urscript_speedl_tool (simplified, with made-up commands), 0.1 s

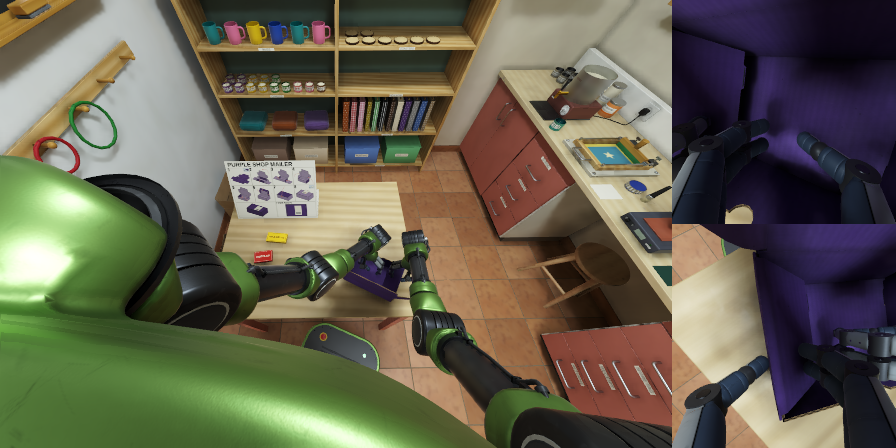R 270 956 295, -31 94 -12, -85 -21 49, 34, tips 0 -25 145, 12 24 147, -12 28 148. L 167 984 336, 30 90 -32, -85 41 34, 30, tips 0 23 145, 12 -24 147, -12 -24 147. Base. Camera 1812, 0 86 50, 100 0 0

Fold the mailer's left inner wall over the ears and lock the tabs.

right: speedl(in_tool([-0.008, 0.000, 0.011, 0.07, 0.02, -0.02]), a=5)
right: rq_move(191)
right: set_thumb([0.000, 0.000, 0.000])
right: set_index([0.000, 0.000, 0.000])
right: set_middle([0.000, -0.014, -0.008])
left: speedl(in_tool([0.000, 0.000, 0.000, 0.00, 0.00, 0.00]), a=5)
left: rq_move(136)
left: set_thumb([0.000, 0.000, 0.000])
left: set_index([0.000, 0.000, 0.000])
left: set_middle([0.000, 0.000, 0.000])
set_base([0.000, 0.000, 0.00])
